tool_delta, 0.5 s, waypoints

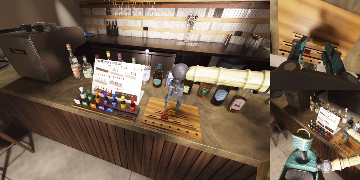R 237 514 549, -1 100 0, 95 0 -32, 58. Base. Head -16 36. Camera 617, 0 59 81, 100 0 0

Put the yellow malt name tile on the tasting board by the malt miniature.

R509511516499501500500 B500500500
